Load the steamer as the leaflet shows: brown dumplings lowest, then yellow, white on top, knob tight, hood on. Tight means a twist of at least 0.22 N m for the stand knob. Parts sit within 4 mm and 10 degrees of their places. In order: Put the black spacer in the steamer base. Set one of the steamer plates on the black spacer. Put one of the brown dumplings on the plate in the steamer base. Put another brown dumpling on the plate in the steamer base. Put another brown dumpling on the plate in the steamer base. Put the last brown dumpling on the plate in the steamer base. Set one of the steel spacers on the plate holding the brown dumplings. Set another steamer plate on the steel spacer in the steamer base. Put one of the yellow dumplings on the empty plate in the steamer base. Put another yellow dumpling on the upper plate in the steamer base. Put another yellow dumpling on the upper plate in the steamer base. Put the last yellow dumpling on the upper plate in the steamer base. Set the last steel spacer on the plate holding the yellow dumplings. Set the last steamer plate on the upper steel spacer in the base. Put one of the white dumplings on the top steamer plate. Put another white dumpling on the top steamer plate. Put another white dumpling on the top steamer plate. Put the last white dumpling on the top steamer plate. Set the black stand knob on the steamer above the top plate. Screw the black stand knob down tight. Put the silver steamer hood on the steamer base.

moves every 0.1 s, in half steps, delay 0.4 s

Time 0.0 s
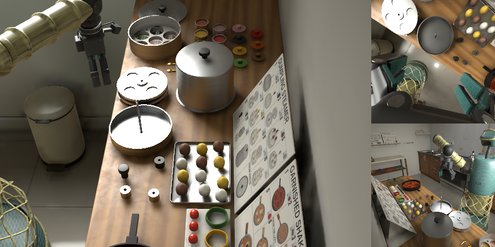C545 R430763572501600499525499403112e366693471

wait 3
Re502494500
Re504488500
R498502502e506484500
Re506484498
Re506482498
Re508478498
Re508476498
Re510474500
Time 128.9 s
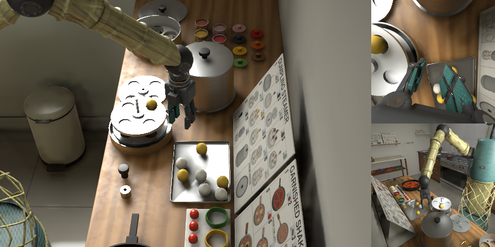C545 R490813570499600500589501455043e410674533

hold
R498498502500500498500
R498498502
R498502502
R498518504
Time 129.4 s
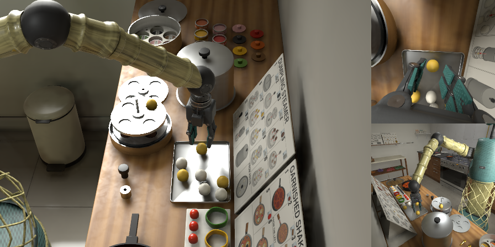C545 R504821559499600500596501473043e416689525

R496534506
R498536504
R498532502
R498528500
R498524500
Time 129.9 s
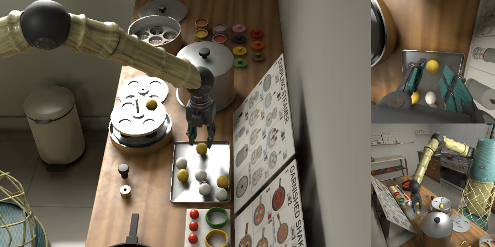C545 R503823560500600500596500473043e416690525

R500514502
hold
R500498500
hold
hold
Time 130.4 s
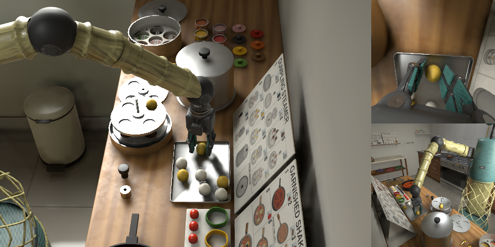C545 R503832560500600500596500473043e418696527

hold
R500500500500500500490
hold
R498498502
hold
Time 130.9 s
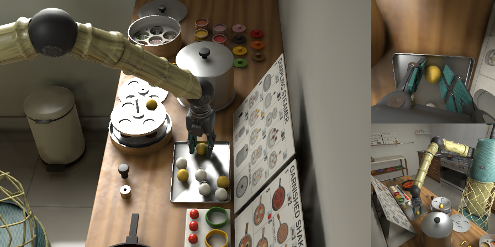C545 R503832560500600500596500473043e418696527

hold
hold
hold
hold
hold
hold
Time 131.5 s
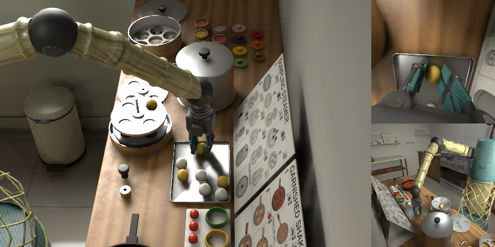C545 R503832560500600500596500473034e418696527

R500496500
R500480500500500500497
R500460500500500500496
R498446500500500500490
R496444502500500500510
R498462502
hold
R502502500500500500491
hold
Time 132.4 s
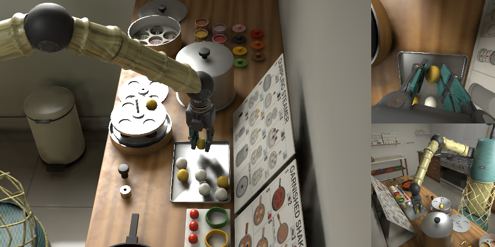C545 R503825560500600500596500473030e416691526

hold
hold
hold
hold
R496516488500500500510
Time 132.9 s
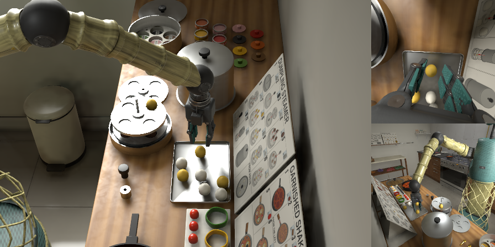C545 R503821560500600500596500473034e415688525

R491532476
R491538480
R498536494
R500534500
R498530502
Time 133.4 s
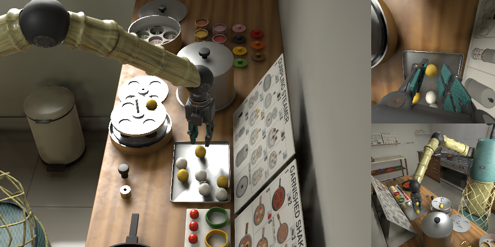C545 R503822559500600500596500473034e415688525

R498516500
hold
hold
R500498502
hold
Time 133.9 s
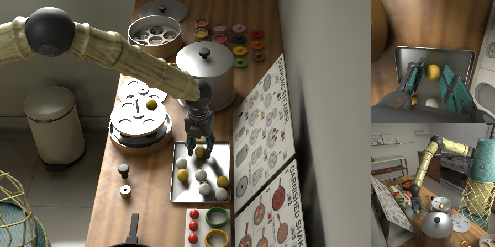C545 R502832557500600500596500473044e417694524

hold
hold
R498500500500500500490
hold
hold
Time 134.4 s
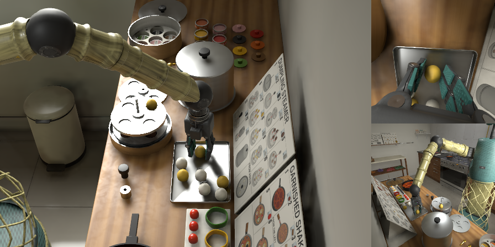C545 R502832557500600500596500473044e417695524

hold
R500498502500500500497
hold
R500500500500500500490
hold
R498500500500500500504
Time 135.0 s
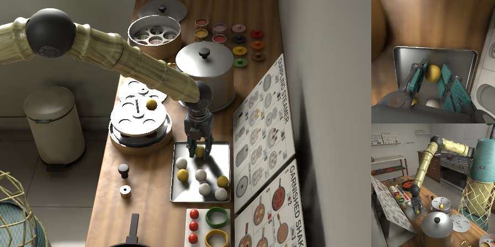C545 R502832557500600500596500473034e417695524

hold
R500500500498500500505
R498498500
R498498502500500500500
hold
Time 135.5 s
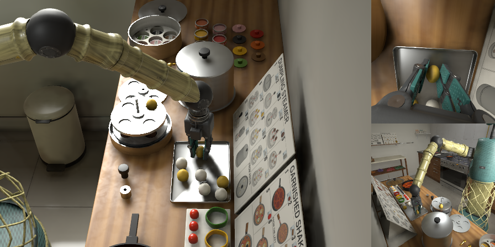C545 R502832557500600500596500473028e417695524

hold
hold
hold
hold
hold
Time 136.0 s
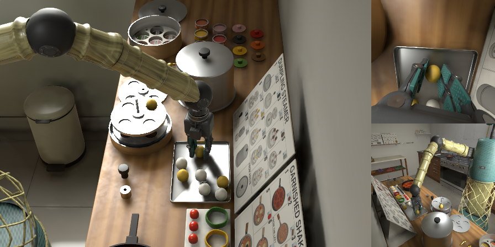C545 R502832557500600500596500473033e417695525

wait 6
R498496500
R498480500
R500460500
R500444502
R498442502
R498464502
R500488500
hold
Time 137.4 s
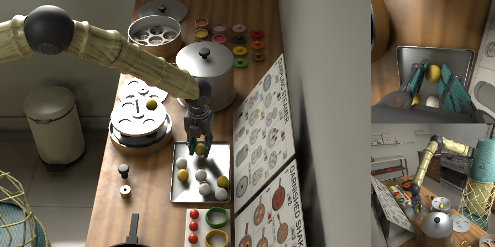C545 R502828556500600500596500473033e416691524

hold
hold
hold
R500498502
R500498502
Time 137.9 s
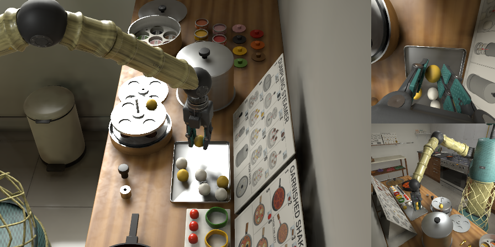C545 R502820557500600500596500473033e414686523

hold
hold
R478486507500502500500
R454472513500506500500
R434460520500508500500e472436499
R423454522500510500500
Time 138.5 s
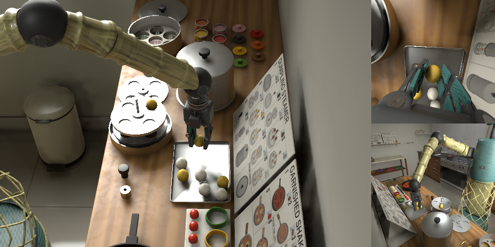C545 R502820557500600500596500473033e414686523

R419452524500510502500
R415452526500510502500
R415452524500510502500
R413454526500512502500
R413460526500512502500
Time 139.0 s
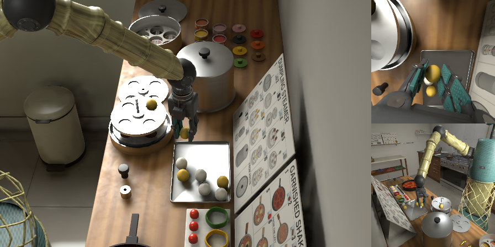C545 R489813560501600500595499468033e408672524

R415470524498510502500
R427484522498508502500
R438496520500508502500
R446504517500508502500
R448508513500506500500
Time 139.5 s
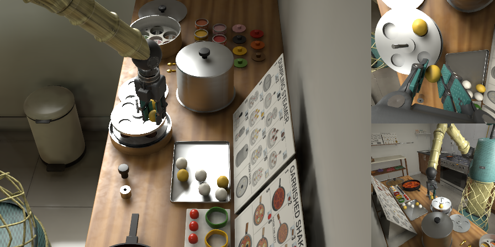C545 R465800567501600501591500458033e396652528

R452524513500506500500
R458538513500506502500
R474542509
R492540502
R498534500
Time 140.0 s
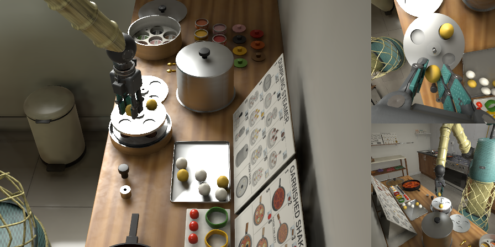C545 R448800572500600500587500451033e388643536

R498528500
R500516500
hold
hold
R498498500
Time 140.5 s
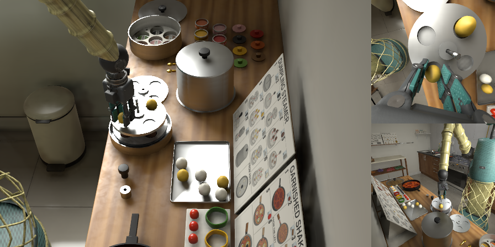C545 R442810574499600500586500449033e392648542

hold
hold
R500500500500500500510
hold
hold
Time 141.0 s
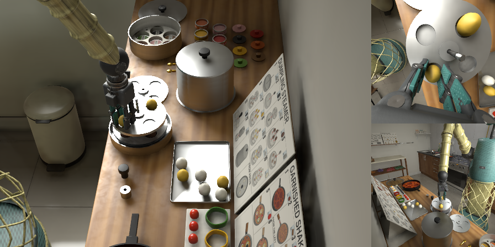C545 R442812574500600500586500449033e393649542

hold
R498490502
R498468502
R502454498
R510458492500496500500
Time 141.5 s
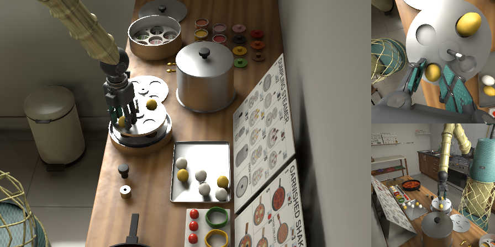C545 R442812574500600500586500449043e393649542

R522474481500492500500
R537494467500488500500
R545504459500486500500
R543508461500486500500
R541508463500486500500
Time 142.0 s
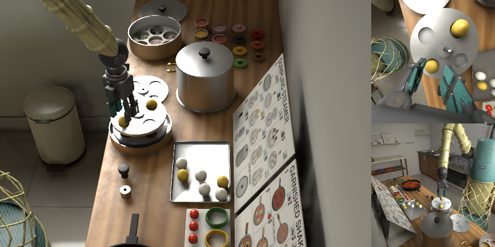C545 R443803573500600500587500451043e389644539

R549514457500484498500
R559520448500480498500
R569526440500478500500
R572532436500476500500
R572534434500476498500
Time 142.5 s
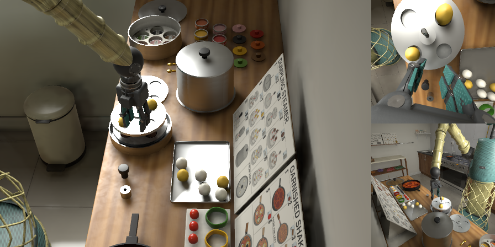C545 R455805562500600500593500463043e393649527

R570534436500478498500
R569532440500478498500
R561528446500480498500
R549522457500484498500
R533514473500488498500
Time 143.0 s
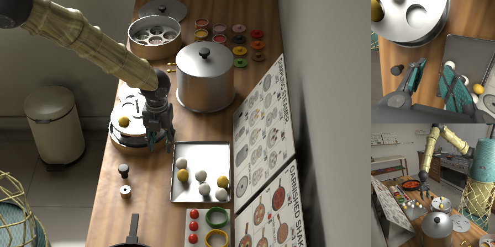C545 R475813544499600500599501484043e402664511

R514506490
hold
hold
hold
R502518500
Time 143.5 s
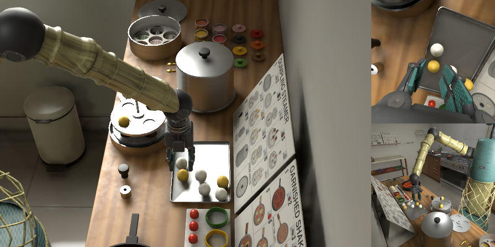C545 R488820532499600500600501499043e407678501

R504536500e514530500
R502540500
R502534500
R500528502
R498524502
